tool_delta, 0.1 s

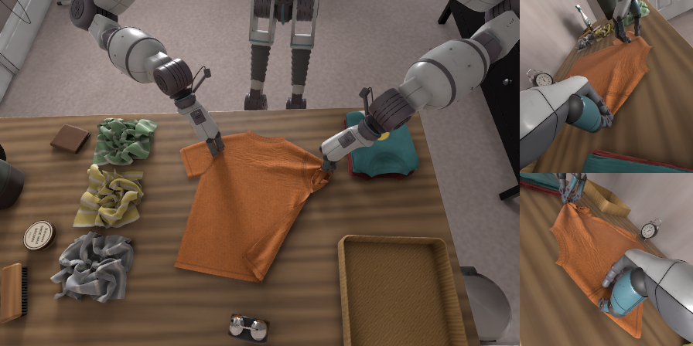R -206 839 493, 0 100 0, 50 0 -87, 26, tips 22 35 153, 30 83 154, 6 81 154. L 179 827 406, 1 100 1, 91 -1 42, 0, tips 20 -54 153, 30 -63 155, 4 -61 153. Base. Camera 1641, -5 91 41, 100 6 0

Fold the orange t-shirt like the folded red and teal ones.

R500500501500500500501t500501500i500500500m500501500 L499501503t506463482i499527487m503510494 B500500500
